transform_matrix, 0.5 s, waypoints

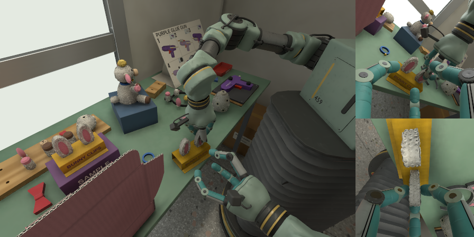R 484 21 88, -18 -12 -98, 7 -99 11, 18, tips 0 -17 146, 15 9 146, -14 8 146. L 484 173 132, 59 -80 -14, -17 -29 94, 56, tips 0 36 147, 31 -18 147, -31 -18 146. Base. Camera 574 430 516, -1 -75 -66, -100 0 2
right matrix: 0.980 0.071 -0.184 0.484 0.049 -0.991 -0.123 0.021 -0.191 0.112 -0.975 0.088; gripper: 0.018; thumb: 0.000 -0.017 0.146; index: 0.015 0.009 0.146; middle: -0.014 0.008 0.146
left matrix: 0.792 -0.166 0.588 0.484 0.532 -0.287 -0.797 0.173 0.301 0.944 -0.139 0.132; gripper: 0.056; thumb: 0.000 0.036 0.147; index: 0.031 -0.018 0.147; middle: -0.031 -0.018 0.146
base: 0.000 0.000 0.000

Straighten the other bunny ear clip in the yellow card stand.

right matrix: 0.980 0.071 -0.184 0.483 0.049 -0.991 -0.123 0.021 -0.191 0.112 -0.975 0.087; gripper: 0.034; thumb: 0.000 -0.026 0.146; index: 0.022 0.013 0.146; middle: -0.022 0.012 0.146
left matrix: 0.799 -0.172 0.576 0.484 0.517 -0.291 -0.805 0.173 0.306 0.941 -0.144 0.132; thumb: 0.000 0.036 0.146; index: 0.030 -0.018 0.147
